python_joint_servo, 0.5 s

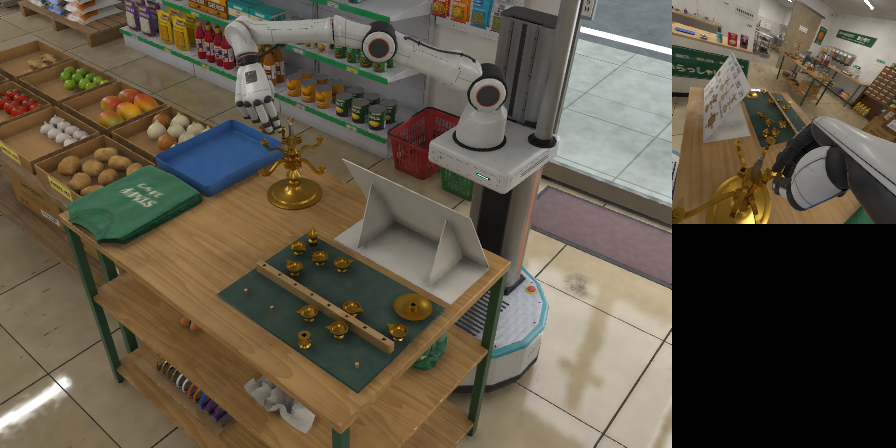R joints 51 61 32 -10 131 -137, 562 -417 1075, -17 18 -97, 68 74 2, 2, tips 22 54 176, 33 78 178, 10 78 178, -14 61 79, -31 59 72. Torso joints 579. Base. Camera 1680 959 2041, -56 -56 -61, -70 71 -1
arm.servo_j([0.886, 1.069, 0.557, -0.182, 2.279, -2.400])
arm.gripper.move(0.002)
arm.move_thumb(0.022, 0.054, 0.176)
arm.move_index(0.033, 0.078, 0.178)
arm.move_middle(0.010, 0.078, 0.178)
arm.move_ring(-0.014, 0.061, 0.079)
arm.move_little(-0.031, 0.059, 0.072)
torso.move(0.579)
base.move(0.000, 0.000, 0.000)

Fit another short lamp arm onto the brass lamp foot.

arm.servo_j([0.886, 1.062, 0.584, -0.166, 2.250, -2.394])
arm.gripper.move(0.000)
arm.move_thumb(0.024, 0.076, 0.168)
arm.move_index(0.031, 0.066, 0.174)
arm.move_middle(0.008, 0.067, 0.172)
arm.move_little(-0.030, 0.059, 0.072)
